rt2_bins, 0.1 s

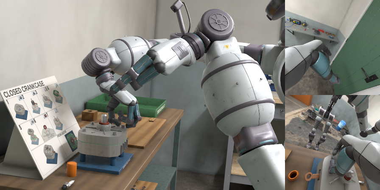R 674 31 983, 0 1 -100, -96 30 1, 8, tips 24 37 133, 26 79 136, 9 54 92. L 532 589 1231, 79 5 -61, 9 -100 4, 68, tips 21 2 153, 21 -118 155, 9 -54 93. Base. Camera 272 1553 1380, 21 -96 -17, -97 -23 7

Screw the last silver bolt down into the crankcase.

0 128 128 128 128 128 159 238 128 129 128 128 127 128 128 128 128 128 128 128 128 128 128 110 128 128 128 128 128 128 128 128 128 128 128 128
